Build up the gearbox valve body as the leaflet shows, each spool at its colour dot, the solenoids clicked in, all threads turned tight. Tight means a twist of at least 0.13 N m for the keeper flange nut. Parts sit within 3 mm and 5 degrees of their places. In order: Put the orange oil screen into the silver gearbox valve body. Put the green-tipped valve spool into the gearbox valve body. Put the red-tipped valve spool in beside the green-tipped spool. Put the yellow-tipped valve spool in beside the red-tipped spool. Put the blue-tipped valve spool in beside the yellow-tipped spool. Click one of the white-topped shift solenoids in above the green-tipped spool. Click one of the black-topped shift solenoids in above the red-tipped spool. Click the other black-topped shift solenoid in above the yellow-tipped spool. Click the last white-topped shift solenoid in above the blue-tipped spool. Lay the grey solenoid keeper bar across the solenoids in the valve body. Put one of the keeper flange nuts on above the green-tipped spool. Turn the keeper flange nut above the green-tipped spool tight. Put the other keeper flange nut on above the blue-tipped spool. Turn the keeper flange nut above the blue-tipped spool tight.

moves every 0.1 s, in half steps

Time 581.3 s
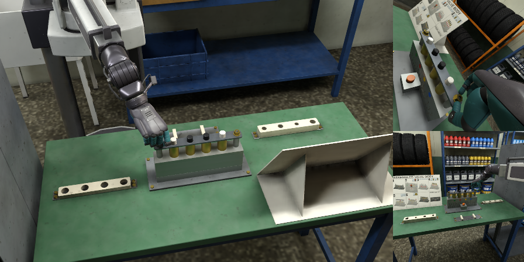C542 R468714474498600500575501434002t518531604i518565605m507533578r492528569l483531560e436661512

R501500494501402498500i500499500m499501503r500502507l499501509
R500498496500444496500m500501503l500501506
Rm500501503r500501503l500501506
R498500499503498499500r500501502l500501502
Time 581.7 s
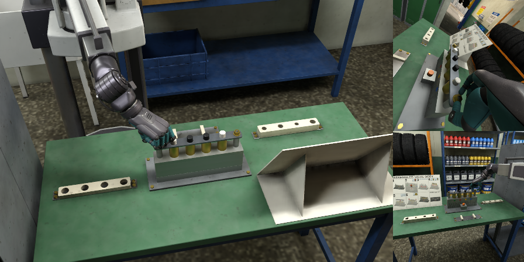C542 R469714473500600499596499473003t518531604i518564605m507534583r492530576l482532568e433662501

Rm500501503l500501502
Rm500501503r500500501
R499500497500496500500t500502500i501497499m500501503
R498500499500490500500t500505500i501495499
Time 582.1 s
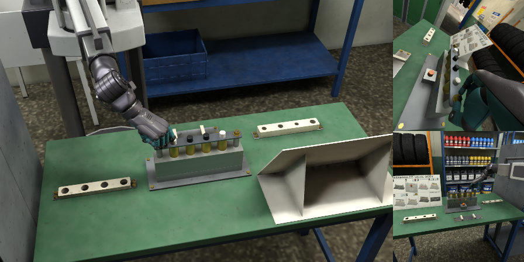C542 R469714473500600500597500475003t518532604i518564605m507535586r492531578l482532570e433662500

R498500499500488500500
R498500499500492500500t500501500i500498500
R499500497500510500500t500501498i500497498m500500499r500500499
R498500499500544500500t501505496i501493496m500499496r500499496l501499497
